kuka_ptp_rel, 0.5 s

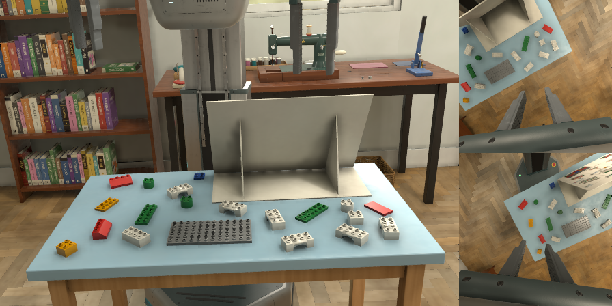R joints 97 42 -87 127 -81 93 -70, 472 -167 429, 0 0 -100, 41 91 0, 46. L joints 97 49 -94 91 94 -91 32, 649 338 401, -1 0 -100, 19 98 0, 46. Torso joints 845. Base. Camera 1476 335 557, -92 -17 -36, -17 98 -5

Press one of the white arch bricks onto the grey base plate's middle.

R: PTP_REL {A1 -4.79, A2 -3.89, A3 -5.84, A4 3.08, A5 -8.69, A6 -4.71, A7 42.58}
L: PTP_REL {A1 -8.28, A2 0.11, A3 -4.05, A4 2.12, A5 -6.25, A6 10.07, A7 -13.81}
L: GRIP(45.0)
SET_torso({t1 -0.9})
